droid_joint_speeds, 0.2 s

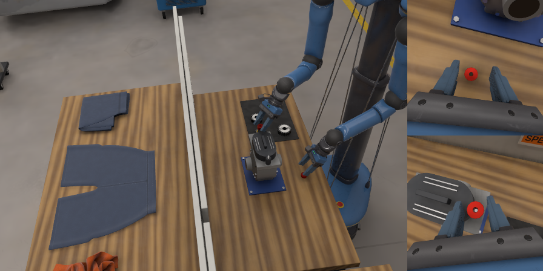R joints -19 -4 113 -15 -75 -157, 520 -121 249, 60 -5 -80, -8 -100 0, 42. L joints -15 -14 90 10 -46 162, 424 94 59, 46 -25 -85, -47 -88 0, 56. Torso joints 842. Base. Camera 1453 851 1582, -37 -59 -72, -80 59 -7

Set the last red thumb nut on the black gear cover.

[0.00, 0.00, -0.01, 0.00, 0.00, 0.00, 0.55, 0.03, 0.13, -0.48, 0.01, 0.35, -0.11, 0.54, 0.000, 0.000, 0.000, 0.00]
